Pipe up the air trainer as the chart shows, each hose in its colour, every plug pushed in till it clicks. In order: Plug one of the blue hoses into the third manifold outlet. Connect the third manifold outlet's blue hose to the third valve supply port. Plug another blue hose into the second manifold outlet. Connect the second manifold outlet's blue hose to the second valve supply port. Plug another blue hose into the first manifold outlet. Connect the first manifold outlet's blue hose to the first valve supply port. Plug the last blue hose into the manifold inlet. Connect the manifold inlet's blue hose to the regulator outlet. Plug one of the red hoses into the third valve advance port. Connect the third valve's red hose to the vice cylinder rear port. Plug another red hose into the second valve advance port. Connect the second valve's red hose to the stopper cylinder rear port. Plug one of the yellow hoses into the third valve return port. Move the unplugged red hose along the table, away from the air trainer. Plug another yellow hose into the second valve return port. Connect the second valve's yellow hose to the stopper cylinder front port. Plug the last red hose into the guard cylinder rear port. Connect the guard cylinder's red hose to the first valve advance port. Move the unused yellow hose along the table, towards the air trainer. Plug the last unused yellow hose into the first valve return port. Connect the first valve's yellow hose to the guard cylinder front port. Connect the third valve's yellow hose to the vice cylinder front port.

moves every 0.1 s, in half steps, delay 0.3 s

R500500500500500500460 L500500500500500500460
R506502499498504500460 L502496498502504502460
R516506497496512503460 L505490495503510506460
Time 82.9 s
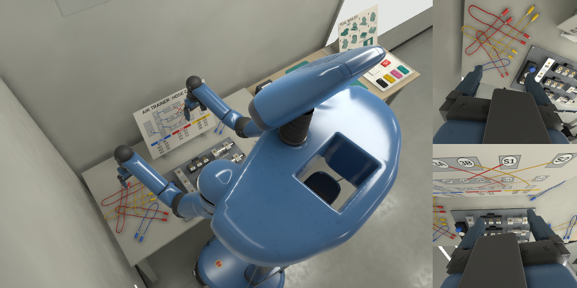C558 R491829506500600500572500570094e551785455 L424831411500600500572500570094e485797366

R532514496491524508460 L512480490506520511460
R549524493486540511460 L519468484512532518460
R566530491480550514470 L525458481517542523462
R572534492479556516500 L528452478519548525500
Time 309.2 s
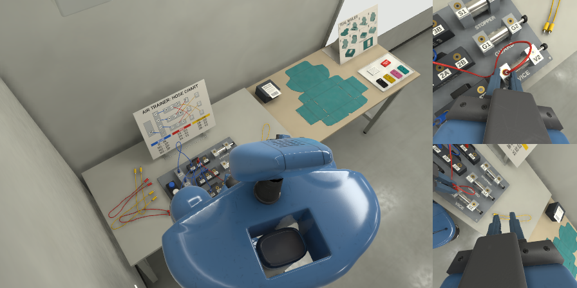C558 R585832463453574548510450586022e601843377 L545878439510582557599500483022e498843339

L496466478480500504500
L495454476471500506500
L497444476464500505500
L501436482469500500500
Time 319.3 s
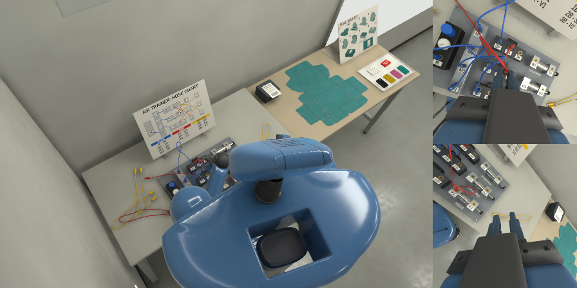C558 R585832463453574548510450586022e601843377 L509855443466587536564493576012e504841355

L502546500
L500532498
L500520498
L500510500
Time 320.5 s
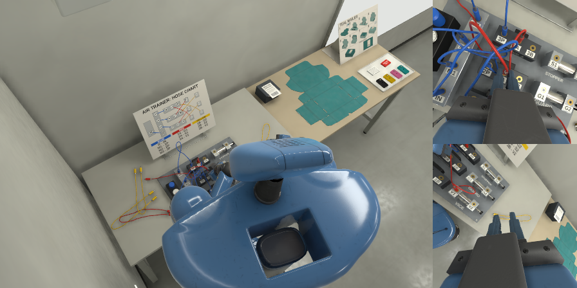C558 R585832463453574548510450586022e601843377 L510875443458584535564500577012e503842351

L502514500
L500512500
L500512498
L500512498
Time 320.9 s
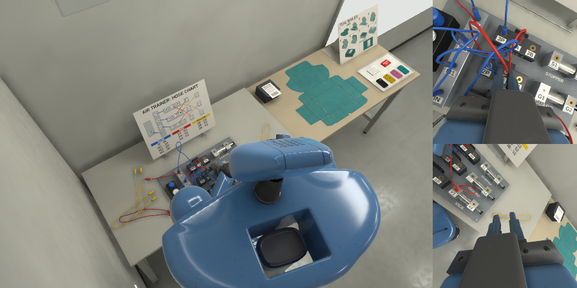C558 R585832463453574548510450586022e601843377 L510876443457583536564500577012e503842350

L500510498
L500508498500500500500
hold
hold
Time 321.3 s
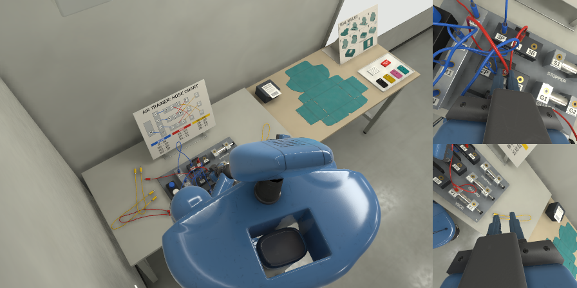C558 R585832463453574548510450586022e601843377 L510878443457583536564500577012e503842350

hold
L498514498
L499522496
L499526496
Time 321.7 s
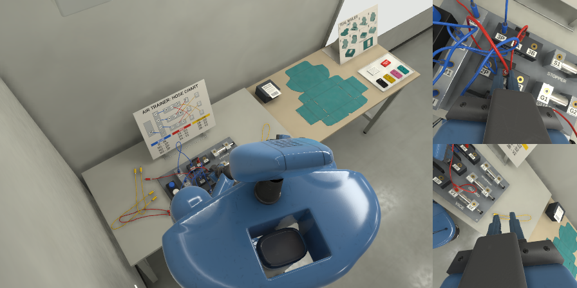C558 R585832462453574548510450586022e601843377 L510878443456582537564499577012e502842350

L497528496
L498514498
L498502498
L498500498
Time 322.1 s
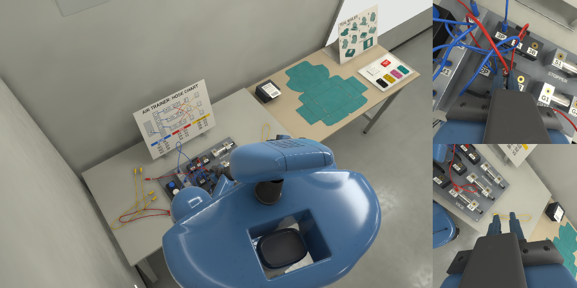C558 R585832462453574548510450586022e601843377 L510880443456581538564499577012e502842349

hold
hold
L498500498500500500510
hold
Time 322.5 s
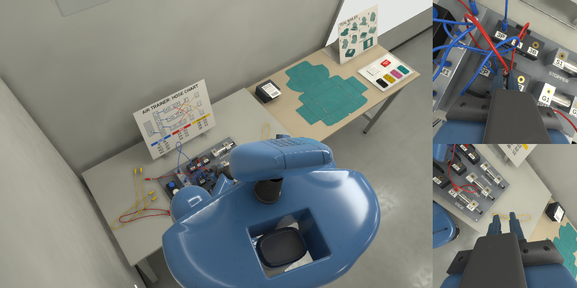C558 R585832463453574548510450586022e601843377 L510880443457583536564500577012e502842349

hold
hold
hold
hold
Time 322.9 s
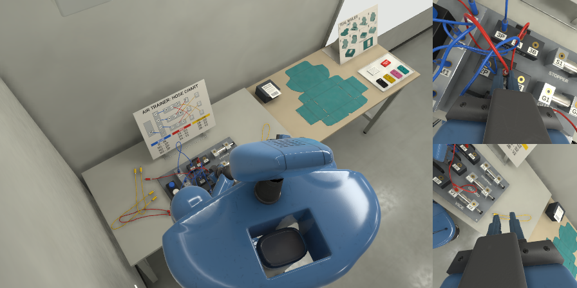C558 R585832463453574548510450586022e601843378 L510880443457583537564499577012e502842349

L502498500
L504494499
L507486497498500498500
L512476490493500493500
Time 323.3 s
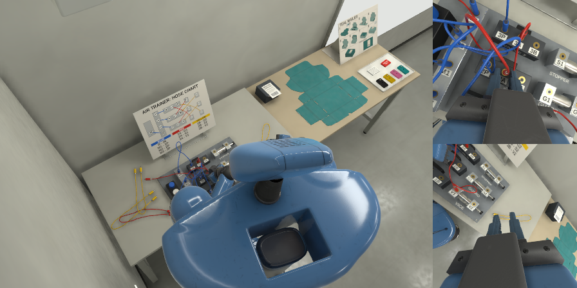C558 R585832463453574548510450586022e601843377 L510880443457583536564499577022e502842349

L517466484487500486500
L519456484481502475500
L522448486479506465500
L520444490485518456500
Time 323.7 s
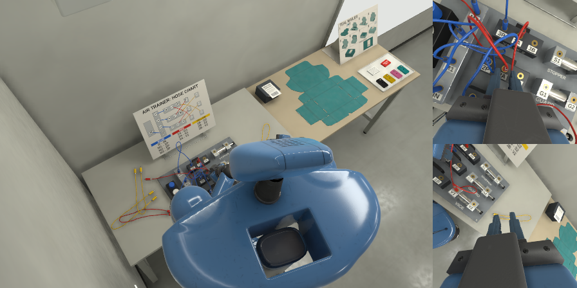C558 R585832463453574548510450586022e601843377 L512876441460585533564500577022e503842350

L520440496496530450500
L516438501511536451500
L515434503522538453500
L513430504529538458500
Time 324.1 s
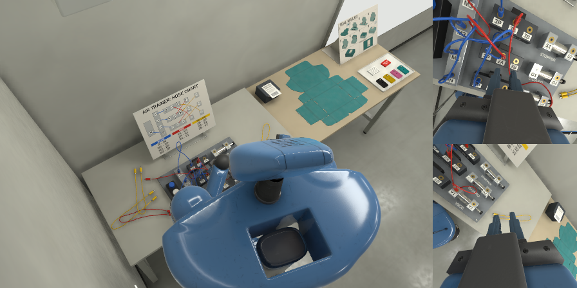C558 R585832463453574548510450586022e601843377 L517864438489596525570490570022e502841354

L513424506531538461500
L513420506534540465500
L509416504537540470500
L499414504541538480500
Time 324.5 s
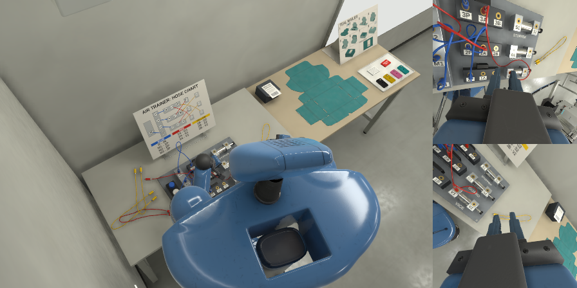C558 R585832463453574548510450586022e601843377 L520849439531587538578454543022e498842351

L487416505545534489500
L460434506543526502500
L434460507541520514500
L416494506538514529500
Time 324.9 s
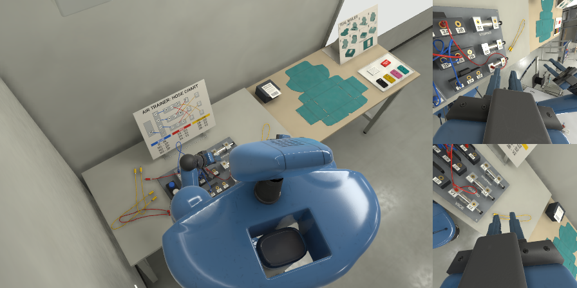C558 R585832463453574548510450586022e601843377 L521830440558566547574433503022e496842351

L404522508533508545500
L400540507527504554500
L399546505520502559500
L399548503510502563500
